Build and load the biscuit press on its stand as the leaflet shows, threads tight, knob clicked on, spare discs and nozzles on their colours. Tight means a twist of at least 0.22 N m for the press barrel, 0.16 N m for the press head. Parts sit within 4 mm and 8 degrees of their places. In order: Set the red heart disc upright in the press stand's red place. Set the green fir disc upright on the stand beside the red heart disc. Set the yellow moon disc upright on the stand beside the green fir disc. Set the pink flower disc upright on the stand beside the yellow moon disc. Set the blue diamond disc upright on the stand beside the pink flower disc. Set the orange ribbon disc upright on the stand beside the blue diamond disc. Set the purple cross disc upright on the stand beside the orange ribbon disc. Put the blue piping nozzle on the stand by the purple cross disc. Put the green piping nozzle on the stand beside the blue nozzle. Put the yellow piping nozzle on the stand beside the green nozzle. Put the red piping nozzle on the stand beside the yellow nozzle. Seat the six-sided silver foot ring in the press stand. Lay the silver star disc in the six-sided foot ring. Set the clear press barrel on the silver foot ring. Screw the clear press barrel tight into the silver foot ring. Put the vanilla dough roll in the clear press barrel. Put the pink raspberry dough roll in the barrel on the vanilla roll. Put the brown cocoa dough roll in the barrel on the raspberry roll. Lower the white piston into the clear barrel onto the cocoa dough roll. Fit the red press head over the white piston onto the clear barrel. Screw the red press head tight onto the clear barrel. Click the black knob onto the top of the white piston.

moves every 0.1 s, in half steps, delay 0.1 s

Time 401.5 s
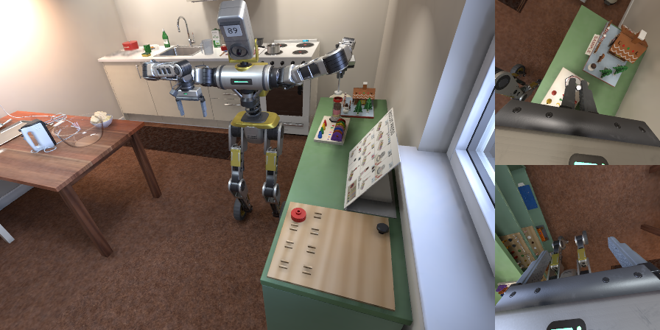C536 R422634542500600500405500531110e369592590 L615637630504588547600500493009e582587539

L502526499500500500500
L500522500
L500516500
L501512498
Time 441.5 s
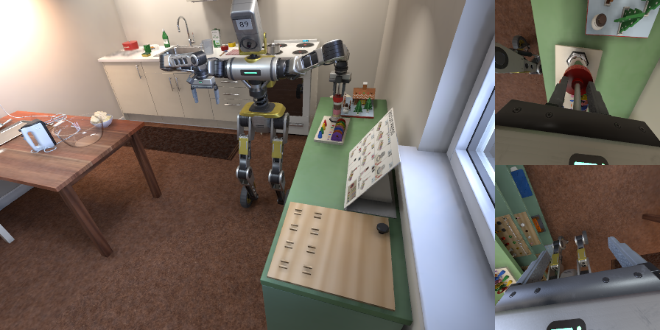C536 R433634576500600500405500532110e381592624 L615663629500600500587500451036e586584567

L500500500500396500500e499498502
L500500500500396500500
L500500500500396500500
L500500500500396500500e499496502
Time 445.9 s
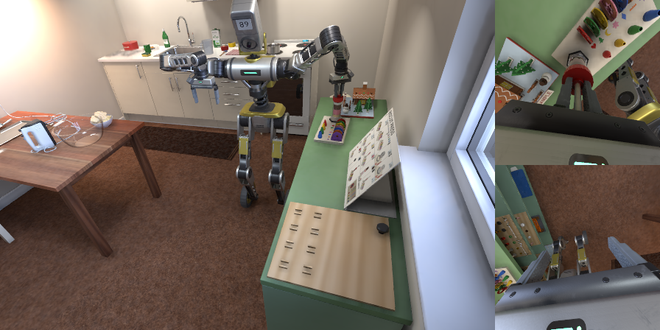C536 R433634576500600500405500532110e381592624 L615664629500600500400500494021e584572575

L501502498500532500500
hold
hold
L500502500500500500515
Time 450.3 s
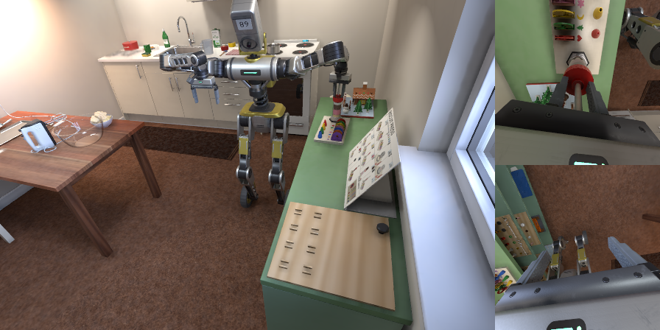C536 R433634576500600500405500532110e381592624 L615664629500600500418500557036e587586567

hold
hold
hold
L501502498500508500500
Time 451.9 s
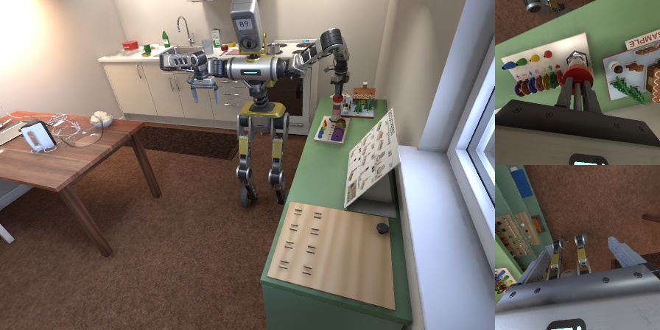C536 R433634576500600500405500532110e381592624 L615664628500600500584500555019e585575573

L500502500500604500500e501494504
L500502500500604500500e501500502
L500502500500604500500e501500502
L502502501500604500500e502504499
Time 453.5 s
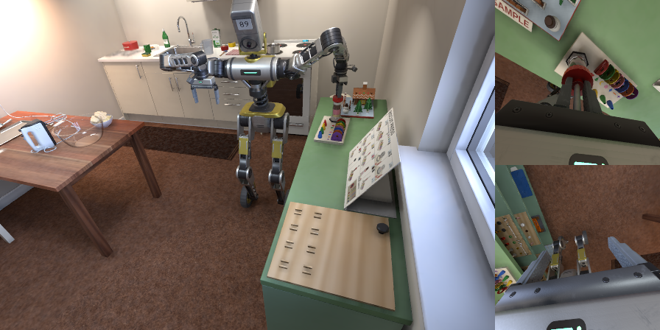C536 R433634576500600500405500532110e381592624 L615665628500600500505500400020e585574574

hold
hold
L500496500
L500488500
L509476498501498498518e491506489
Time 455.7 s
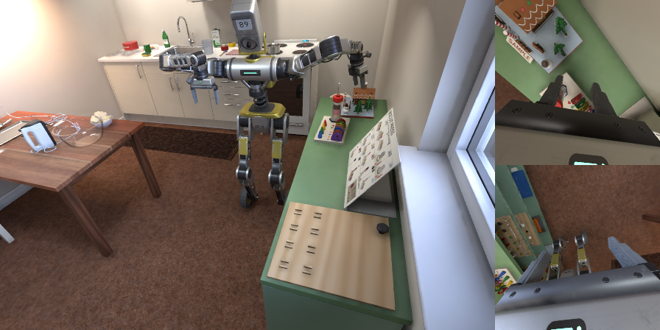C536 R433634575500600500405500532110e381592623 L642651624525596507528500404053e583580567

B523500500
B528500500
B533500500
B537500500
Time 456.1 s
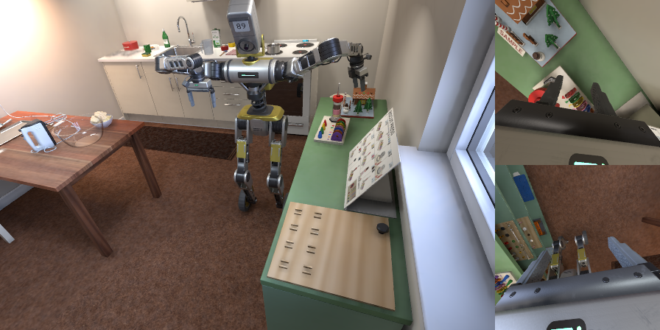C536 R430634564500600500405500532110e378592614 L639651613525596507528500404053e580580558

B541500500
B546500500
B550500500
B554500499
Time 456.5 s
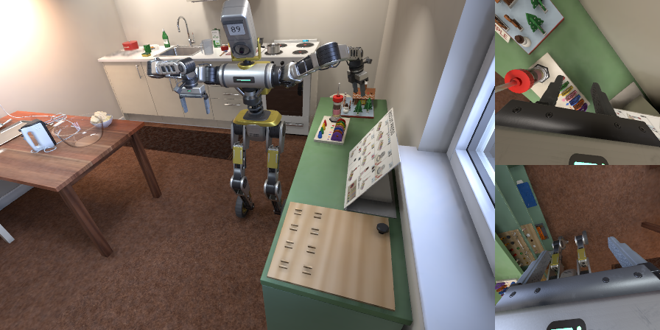C536 R424634547500600500405500532110e372592597 L633651596525596507528500404053e574580541

B557500499
B560500500
B563500500
B566500500
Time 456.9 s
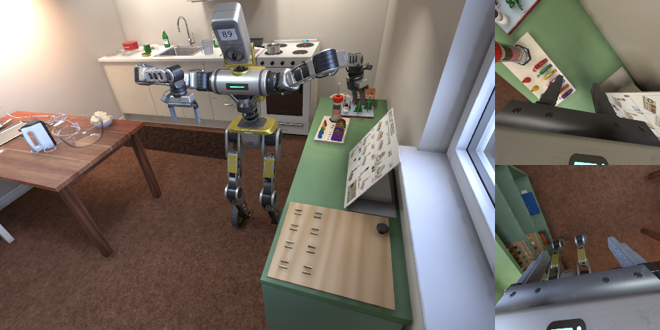C536 R416634523500600500405500532110e364592574 L625651572525596507528500404053e566580518

B569500500
B571500500
B572500500
B573500500
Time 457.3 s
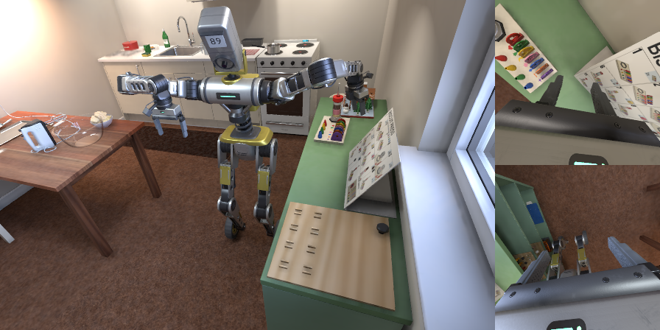C536 R406634494500600500405500532110e355592546 L615651543525596507528500404053e557580490

B574500500
B575500499
B575500499
B575500500
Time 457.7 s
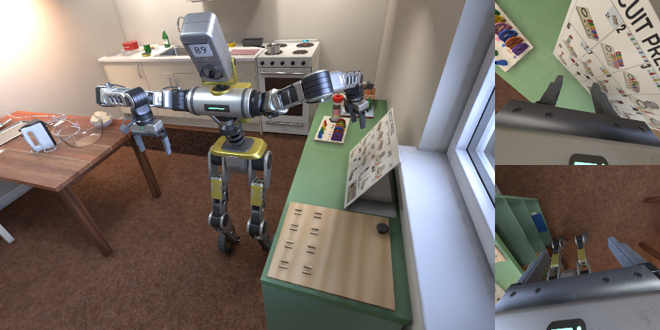C536 R397634467500600500405500532110e345592516 L606651516525596507528500404053e547580459

B575500500
B574500500
B573500500
B571500500
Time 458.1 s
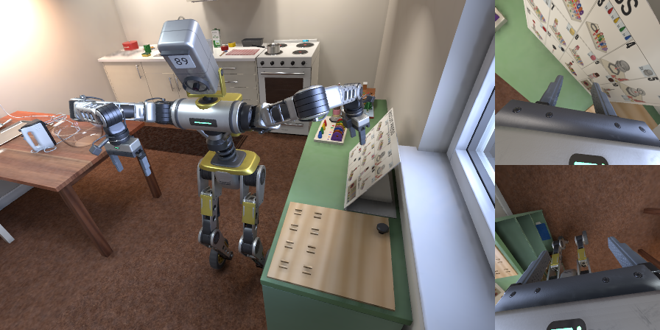C536 R385634433500600500405500532110e334592485 L595651481525596507528500404053e536580428

B569500500
B567500500
B565500500
B562500499
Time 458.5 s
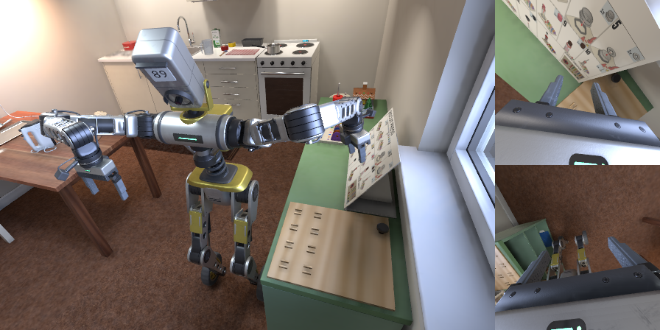C536 R376634405500600500405500532110e325592457 L585651453525596507528500404053e527580400

B558500499
B555500500
B551500500
B548500500
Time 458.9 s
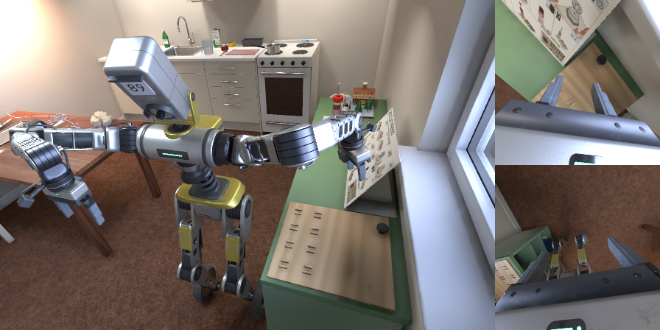C536 R368634381500600500405500532110e317592432 L577651430525596507527500404053e518580375

B543500500
B539500500
B534500500
B530500500
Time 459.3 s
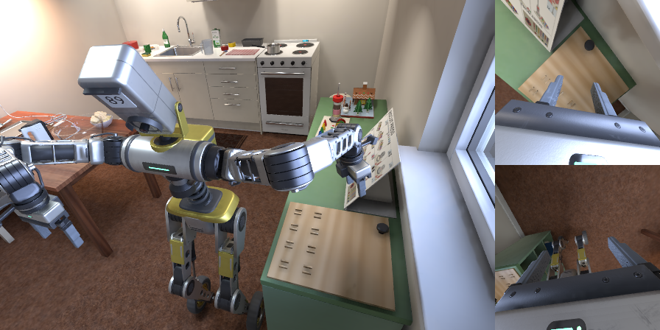C536 R362634364500600500405500532110e310592414 L571651412525596507527500404053e512580357

B525500500
B520500500
B514500500
B509500500
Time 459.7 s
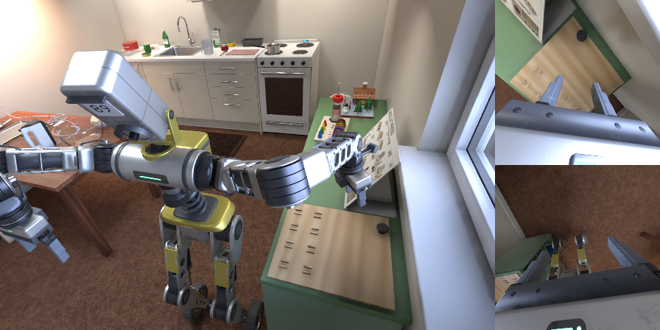C536 R359634354500600500405500532110e307592404 L568651403525596507527500404053e509580347

hold
hold
hold
hold
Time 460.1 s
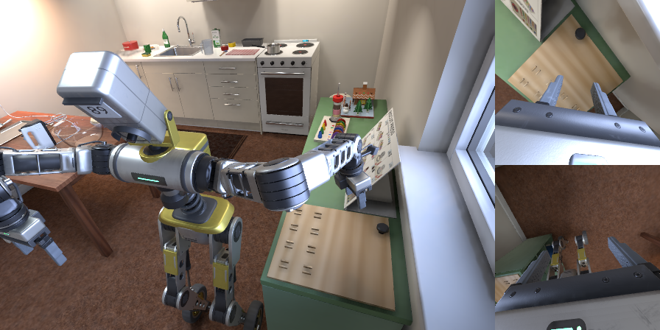C536 R358634353500600500405500532110e306592402 L568651401525596507527500404053e508580344

hold
L507510504501496496500
L519524512504492493500
L534544520506486487500
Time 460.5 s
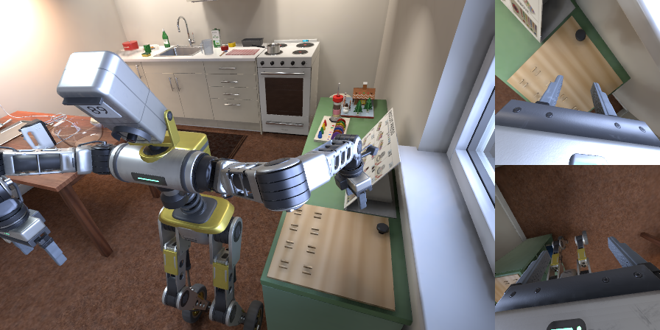C536 R358634353500600500405500532110e306592402 L569652402527596508529500404053e508581344

L546560528507480481500
L553568534511476478500e538512521
L555568533511476476500e539512524
L558570529511476476500e544518527
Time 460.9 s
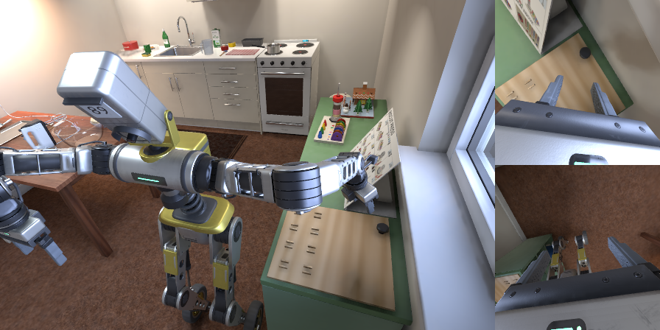C536 R358634353500600500405500532110e306592402 L579665408538591519543501410053e515585347

L561572528514476475500e547524530
L562574524515476477500
L558570521514478479500
L549556516511482482500
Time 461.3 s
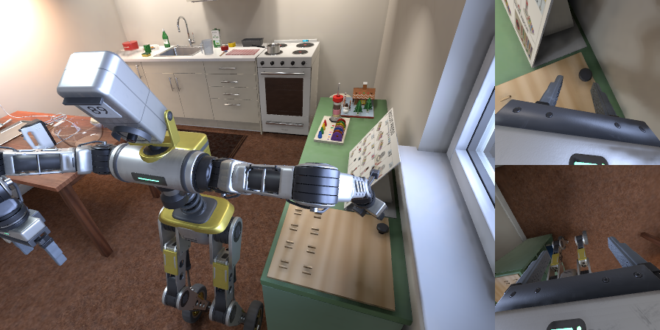C536 R358634353500600500405500532110e306592402 L592681414547581535559501419053e525590353

L538540513510486486500
L523522507507492492500
L510510503
L504502499501500498500
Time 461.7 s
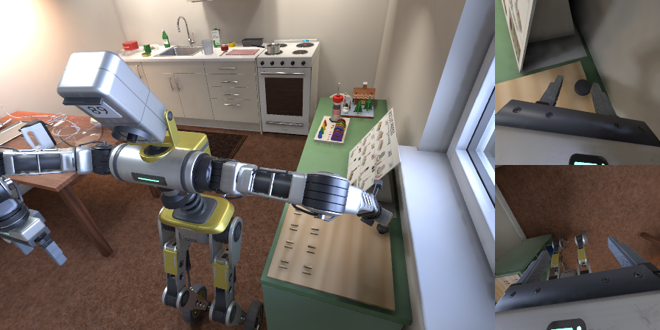C536 R358634353500600500405500532110e306592402 L598688416550575544565500424053e531599356

hold
hold
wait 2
L505506497
L510514495
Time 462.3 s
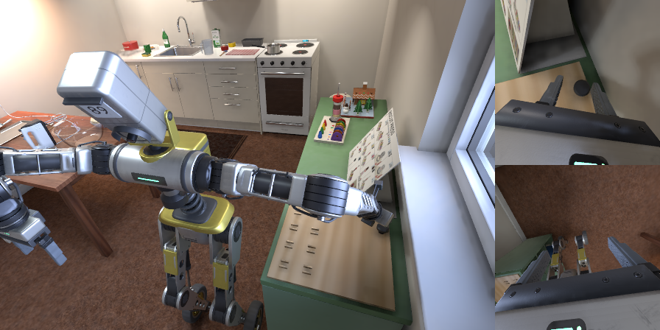C536 R358634353500600500405500532110e306592402 L599689416551574544565500424053e531600355

L517526490
L520534489
L515540492498500499500
L507540496
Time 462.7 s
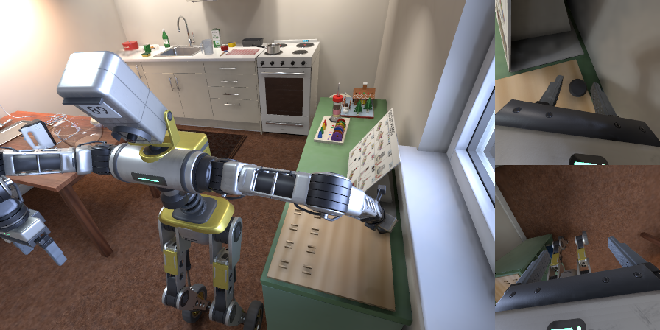C536 R358634353500600500405500532110e306592402 L602694414551574544565500424053e534602358

L502532499
L501522498500500500500
L500512500
L500506500
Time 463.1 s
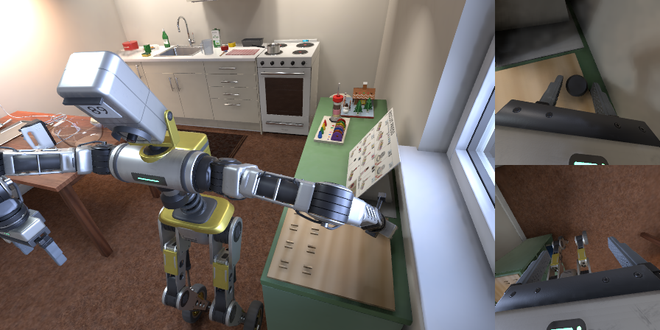C536 R358634353500600500405500532110e306592402 L603701414551574544566500424053e535609358

hold
hold
L500500500500500500460
L500500500500500500460
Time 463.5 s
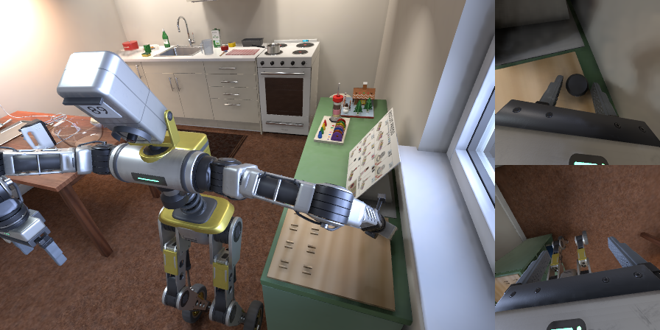C536 R358634353500600500405500532110e306592402 L603701414551574544566500425053e535610358

L500500500500500500461
hold
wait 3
L500492500
L499484498
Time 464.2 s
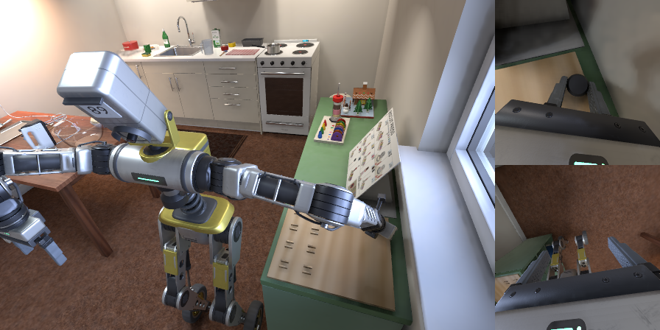C536 R358634353500600500405500532110e306592402 L603701414551574544566500425038e535610358

L491472489500494500500
L480460482500488500500
L465454471500480500500e489420518
L453454461500472500500e480424511
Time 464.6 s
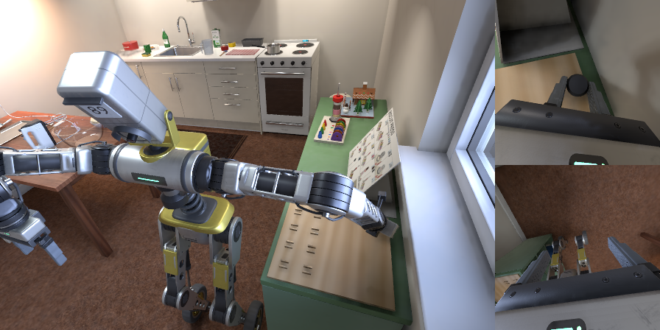C536 R358634353500600500405500532110e306592402 L601696411549574545569499427038e534600360

L443454452500466500500
L438456447501462502500
L437456444501462502500
L437456444500464500500
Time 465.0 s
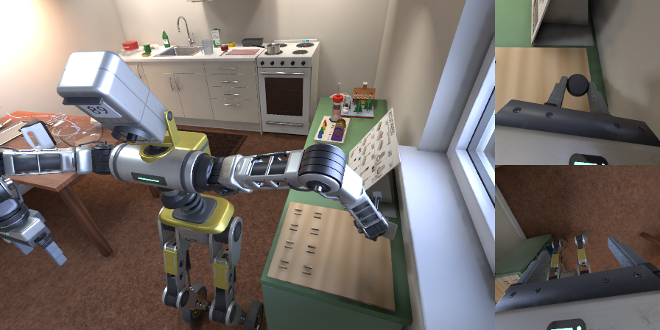C536 R358634353500600500405500532110e306592402 L591687404539574554582499442038e529585362

L438454442500464500500
L438454442500462500500
L438456440500462500500
L438456440500464500500
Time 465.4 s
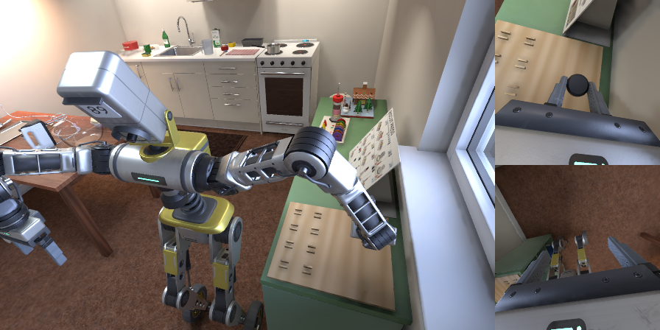C536 R358634353500600500405500532110e306592402 L578677392523574563594499466038e523576362

L438456440499464502500
L438456442499464502500
L440456443500464500500
L438456440500464500500
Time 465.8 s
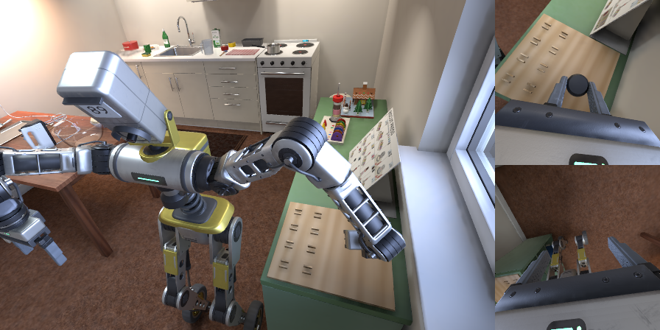C536 R358634353500600500405500532110e306592402 L563666378503575566600500496038e518571361

L437456438500464500500e487486502
L437456438500464500500e504486522
L438456440500462500500e519490537
L438456440501462502500e524496538
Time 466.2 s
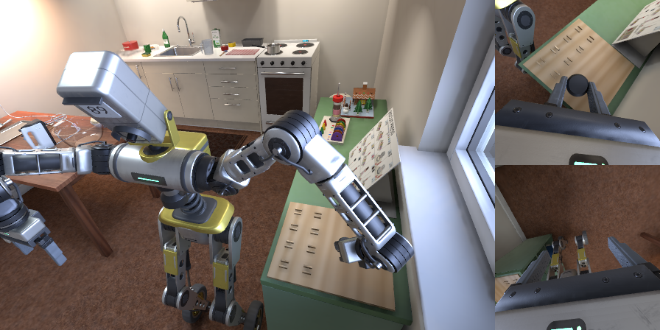C536 R358634353500600500405500532110e306592402 L549656365486575565597499523038e515567363

L438456440501464502500e525500536
L439454438500464500500e519500528
L439454438500464500500e511500518
L439454438500464500500e505498510
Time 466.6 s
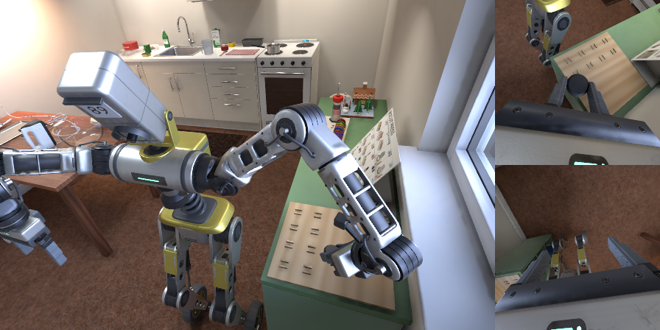C536 R358634353500600500405500532110e306592402 L536646352468575558588500548038e519566370

L441456439499464502500e505500510
L442458442499464502500e511504514
L444458442500466500500e516508515
L445458445500466500500e512506510
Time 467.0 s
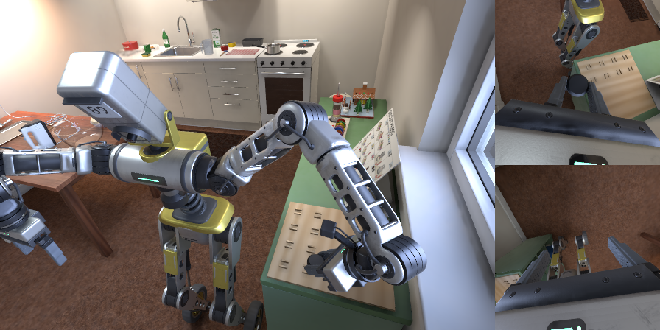C536 R358634353500600500405500532110e306592402 L523636339454575548572500570038e521566373

L457468456500472500500e507504506
L471478471499482502500e509506505
L486490483499492502500e512508503
hold
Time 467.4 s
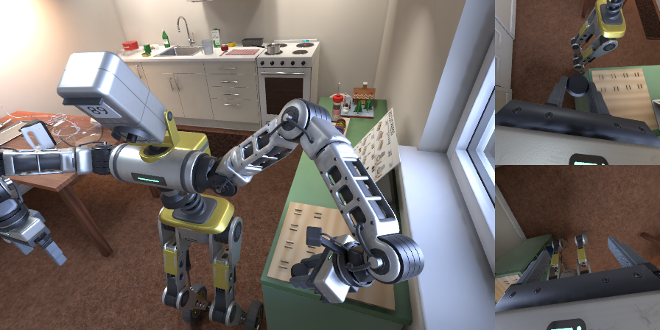C536 R358634353500600500405500532110e306592402 L514630330446575539558499582038e523567375

L500500500
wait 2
L500500500
B499500500
B496500500
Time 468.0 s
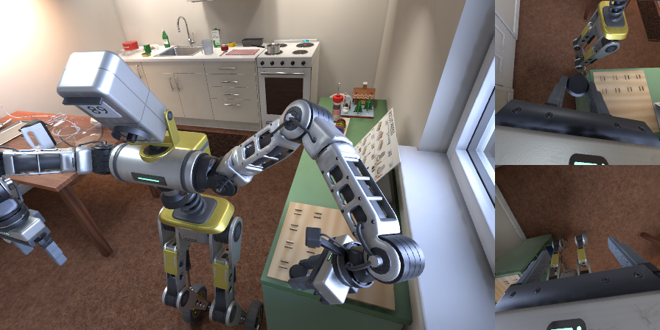C536 R358634353500600500405500532110e306592402 L513629329445575537556500583038e524568375

B492500500
B488500500
B483500500
B478500500
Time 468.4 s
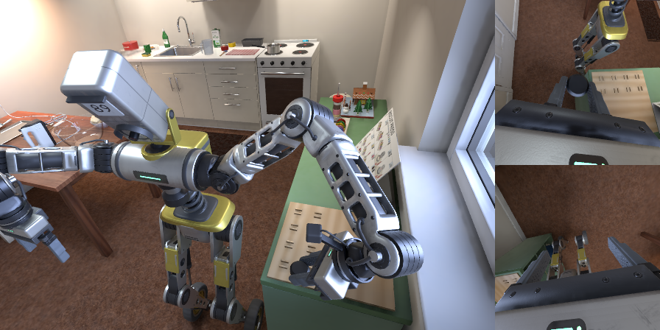C536 R359634355500600500405500532110e307592405 L513629331445575537556500583038e524568378

B473500500
B469500500
B465500500
B461500500
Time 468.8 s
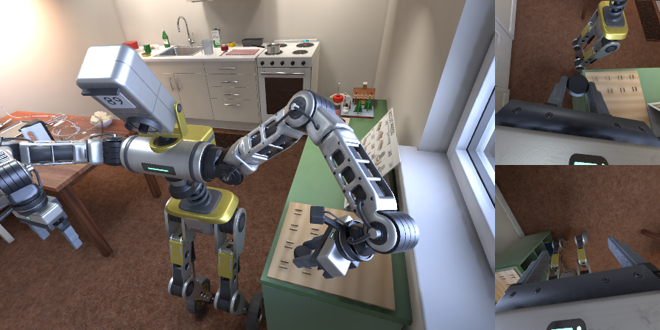C536 R363634366500600500405500532110e311592415 L517629342445575537556500583038e528568388

B457500500
B453500500
B450500500
B447500500
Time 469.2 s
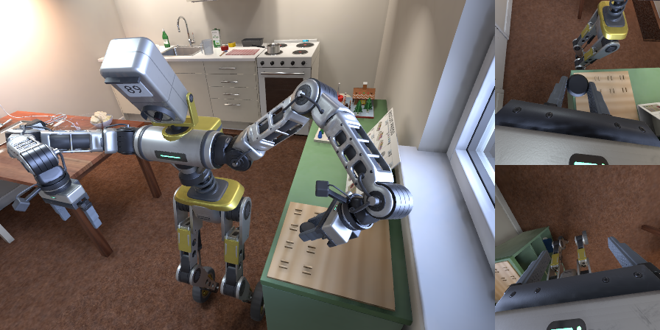C536 R369634384500600500405500532110e317592432 L523629360445575537556500583038e534568406

B443500500
B440500500
B437500500
B435500500
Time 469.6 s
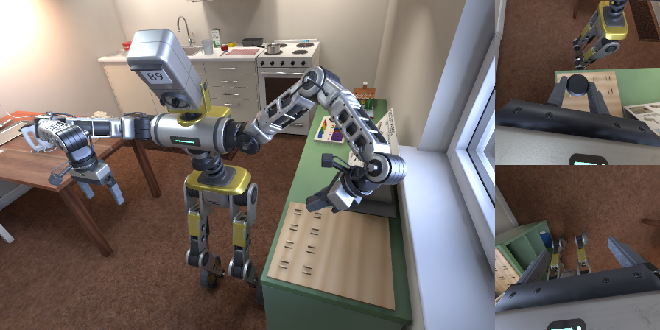C536 R376634407500600500405500532110e324592455 L531629383445575537556500583038e542568429

B433500500
B431500500
B428500500
B427500500
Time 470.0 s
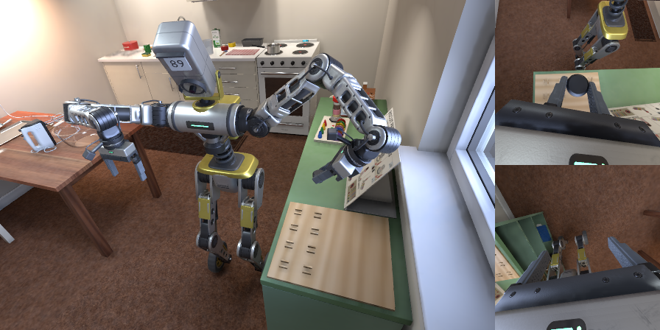C536 R386634434500600500405500532110e334592483 L540629410445575537556500583038e551568456

B426500499
B425500499
B425500500
B425500500
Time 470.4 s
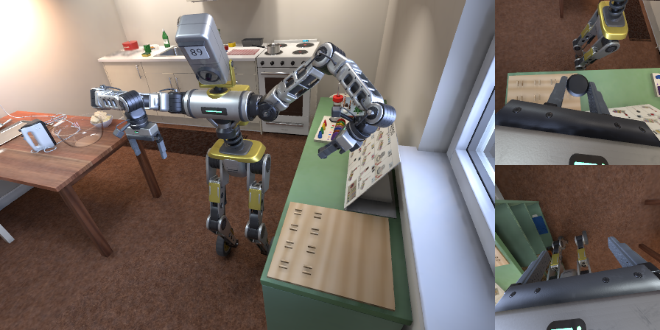C536 R396634465500600500405500532110e344592513 L550629440445575537556500583038e561568486

B424500500
B424500500
B425500500
B426500500
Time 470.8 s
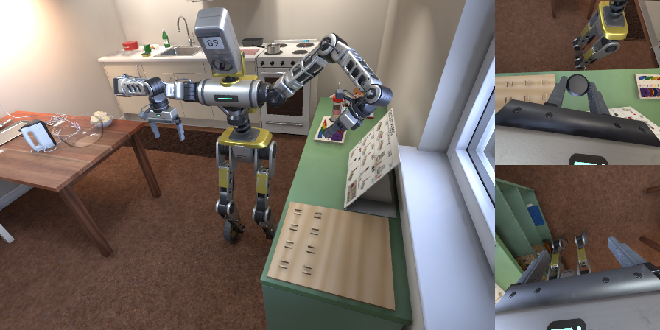C536 R406634496500600500405500532110e354592545 L561629472445575537556500583038e572568517

B427500500
B429500500
B430500500
B432500500
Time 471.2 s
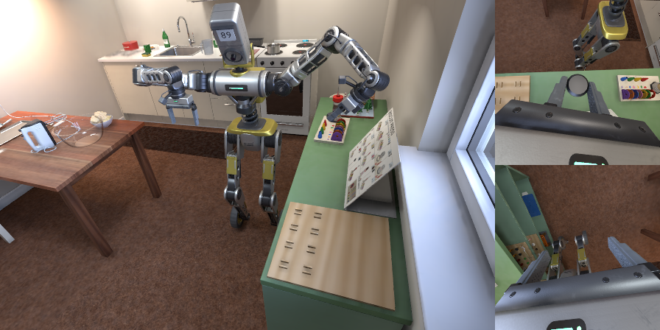C536 R417634526500600500405500532110e365592574 L571629502445575537556500583038e582568547

B434500500
B437500500
B440500500
B443500500
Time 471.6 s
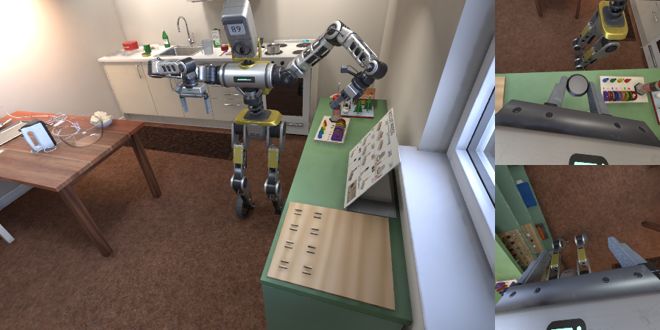C536 R426634553500600500405500532110e374592602 L581629529445575537556500583038e591568575

B445500500
B449500500
B452500500
B456500500
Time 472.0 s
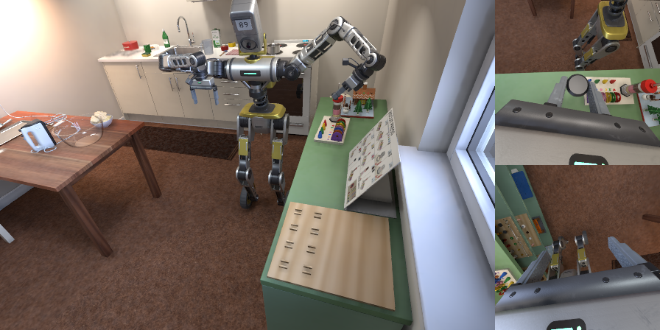C536 R433634573500600500405500532110e382592624 L587629549445575537556500583038e599568597

B460500500
B465500500
B469500500
B473500500
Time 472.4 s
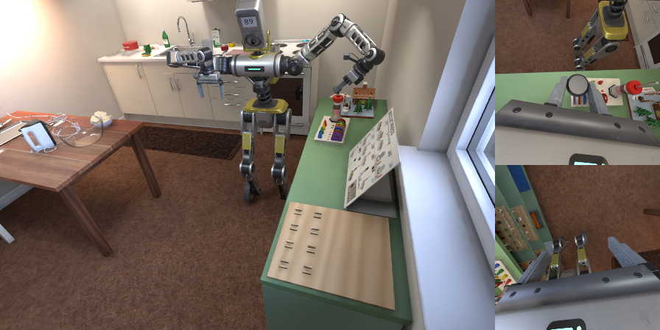C536 R439634592500600500405500532110e387592641 L594629568445575537556500583038e605568614

B477500500
B482500500
B486500500
B491500500
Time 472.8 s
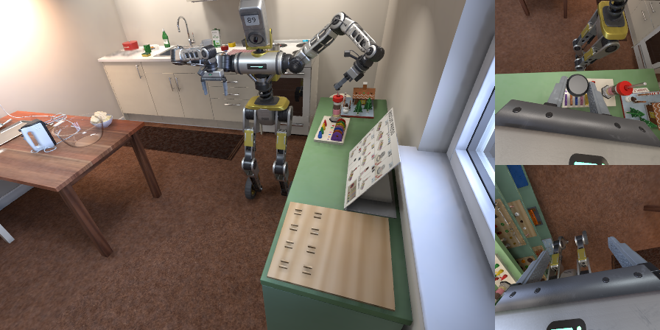C536 R443634602500600500405500532110e391592651 L597629578445575537556500583038e608568623

B496500500
B499500503
B500500511
B500500522
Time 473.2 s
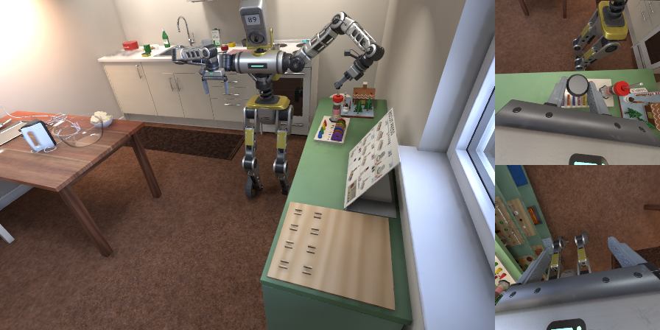C536 R443634604500600500405500532110e391592652 L598629580445575537556500583038e609568626

L502500501500498500500 B500500534
R502500499 L502500501 B500500544
B500500552
L501500502 B500500560
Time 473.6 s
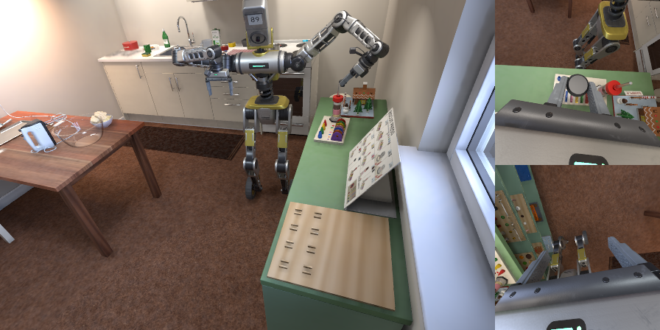C536 R449634599500600500403500525110e395592641 L605629587442575533549500587038e613568636

B500500567
B500500572
B500500576
B500500579
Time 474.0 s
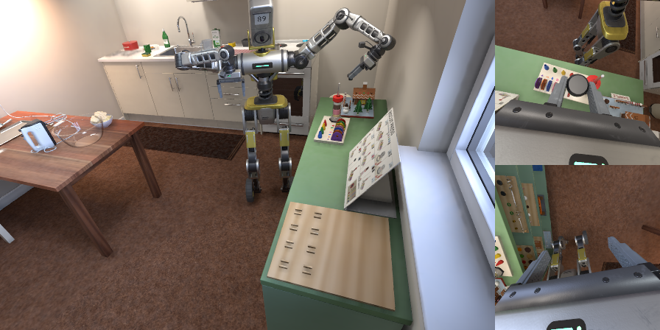C536 R468634588500600500400500504110e404592619 L623629610436575519529500596038e620568657

B500500580
B500500579
B500500577
R500500500 B500500574
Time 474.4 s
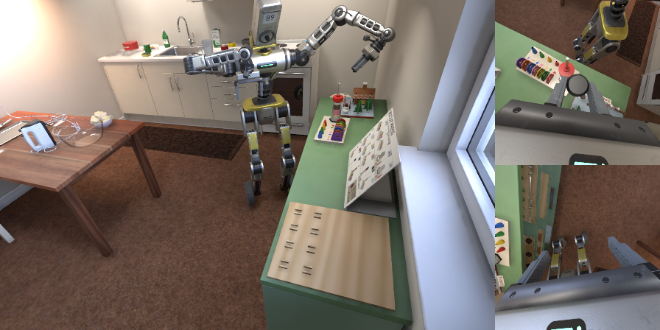C536 R488634581500600500401500483110e422592596 L635629635434575506509500600038e622568684

B500500569
B500501562
B500501554
B500500546
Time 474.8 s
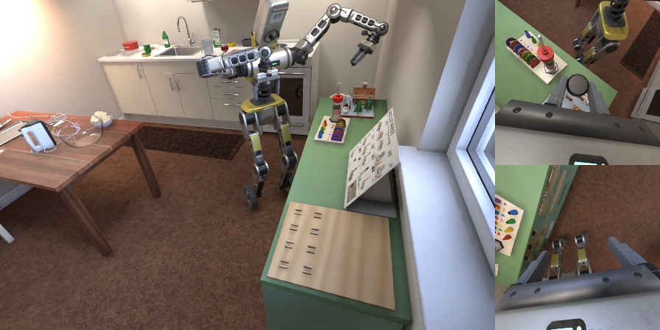C536 R513634579500600500408500460110e441592580 L643629666434575490485500599038e619568707

B500499537
R498500499 B500500526
R498500499 L501500498 B500500515
R498500499 L501500496
